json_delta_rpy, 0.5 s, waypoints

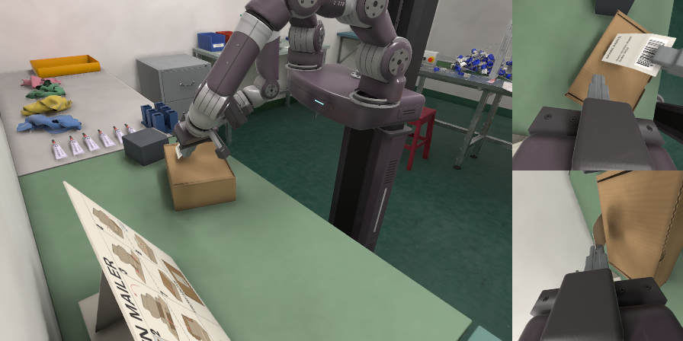R 479 -19 167, 87 -4 -50, -49 3 -87, 0. L 552 69 150, 19 -59 -79, -95 -32 0, 0. Base. Camera 678 839 545, -34 -79 -51, -92 38 2

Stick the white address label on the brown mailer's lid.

{"right": {"position": {"x": 0.3, "y": -2.5, "z": 0.3}}, "left": {"position": {"x": 0.1, "y": -1.2, "z": 1.1}}, "base": {"forward": 0.1, "left": -0.2, "turn_left": 0.0}}
